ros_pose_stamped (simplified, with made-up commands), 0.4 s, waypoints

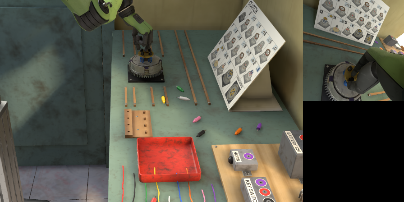R 386 -500 107, 2 2 -100, -38 -92 -2, 6, tips 15 32 124, 16 62 125, 6 44 74, -10 40 66. Base. Camera -1140 -619 814, 85 4 -53, 7 -100 3
pose: {position: {x: 0.3860, y: -0.5004, z: 0.1072}, orientation: {x: -0.981, y: 0.195, z: -0.008, w: 0.010}}
gripper: {position: 0.0057}
thumb: {thumb_x: 0.0153, thumb_y: 0.0322, thumb_z: 0.1239}
index: {index_x: 0.0155, index_y: 0.0623, index_z: 0.1253}
middle: {middle_x: 0.0062, middle_y: 0.0436, middle_z: 0.0741}
ring: {ring_x: -0.0099, ring_y: 0.0401, ring_z: 0.0657}
base: {forward: 0.0000, left: 0.0000, turn_left: 0.000}

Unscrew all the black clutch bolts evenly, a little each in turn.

pose: {position: {x: 0.3842, y: -0.5007, z: 0.1076}, orientation: {x: -0.980, y: 0.197, z: -0.009, w: 0.008}}
gripper: {position: 0.0056}
thumb: {thumb_x: 0.0154, thumb_y: 0.0318, thumb_z: 0.1239}
index: {index_x: 0.0154, index_y: 0.0622, index_z: 0.1252}
middle: {middle_x: 0.0065, middle_y: 0.0436, middle_z: 0.0746}
ring: {ring_x: -0.0100, ring_y: 0.0401, ring_z: 0.0658}
base: {forward: 0.0000, left: 0.0000, turn_left: -0.001}
